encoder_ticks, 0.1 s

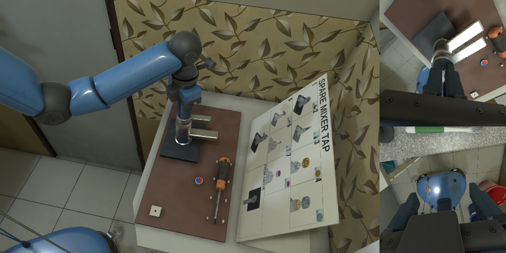R joints -20 9 105 0 -113 20, 454 -82 141, 0 0 -100, 0 -100 0, 94. L joints 29 22 88 0 -110 -170, 501 449 158, 0 0 -100, 62 -78 0, 10. Torso joints 803. Base. Camera 583 -70 786, -7 60 -80, 99 16 3
1823,2145,3238,2048,761,2273,94,2378,2301,3051,2047,791,109,10,803,0,0,2048

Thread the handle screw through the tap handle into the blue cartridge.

1823,2146,3237,2048,761,2273,94,2378,2301,3048,2047,794,111,15,803,0,0,2048
